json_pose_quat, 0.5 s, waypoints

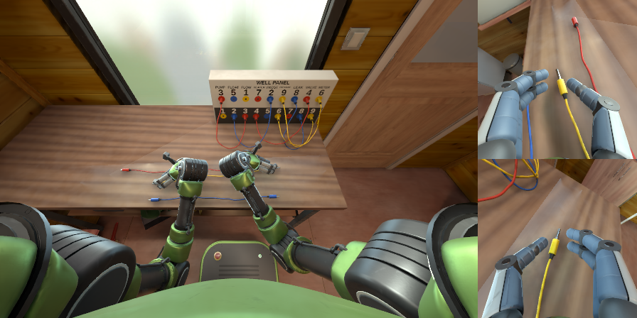R 472 -137 40, 15 -82 -55, -83 -41 38, 29, tips 0 -23 146, 12 22 146, -12 23 146. L 402 321 42, -9 83 -55, 91 -15 -38, 28, tips 0 23 145, 12 -22 147, -12 -22 147. Base. Head 0 56. Camera 103 1 638, 56 0 -83, 0 -100 0
{"right": {"position": [0.472, -0.137, 0.040], "rotation": [0.380, 0.789, -0.390, 0.283], "gripper": 0.029, "thumb": [0.000, -0.023, 0.146], "index": [0.012, 0.022, 0.146], "middle": [-0.012, 0.023, 0.146]}, "left": {"position": [0.402, 0.321, 0.042], "rotation": [0.418, -0.726, -0.499, -0.223], "gripper": 0.028, "thumb": [0.000, 0.023, 0.145], "index": [0.012, -0.022, 0.147], "middle": [-0.012, -0.022, 0.147]}, "base": [0.000, 0.000, 0.000], "head": [0.001, 0.981]}

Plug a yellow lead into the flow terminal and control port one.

{"right": {"position": [0.472, -0.138, 0.036], "rotation": [0.383, 0.784, -0.397, 0.284], "index": [0.012, 0.022, 0.147], "middle": [-0.012, 0.023, 0.147]}, "left": {"position": [0.403, 0.322, 0.037], "rotation": [0.424, -0.719, -0.504, -0.223], "thumb": [0.000, 0.024, 0.146], "index": [0.012, -0.022, 0.146]}}
